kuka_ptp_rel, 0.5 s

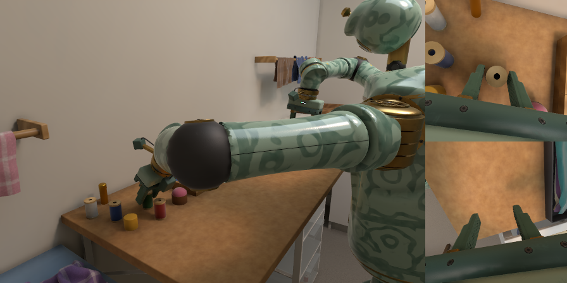R joints 131 55 -102 136 -110 102 -43, 387 -205 1002, 14 0 -99, 99 -1 14, 55. L joints 105 61 -105 106 -138 64 38, 610 322 894, 58 -1 -82, -2 -100 0, 39. Torso joints 244. Base. Camera 48 774 1238, 58 -77 -26, -80 -60 -1

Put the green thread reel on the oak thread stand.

L: PTP_REL {A1 2.12, A2 0.38, A3 0.75, A4 0.53, A5 1.64, A6 2.35, A7 -2.17}
L: GRIP(0.0)
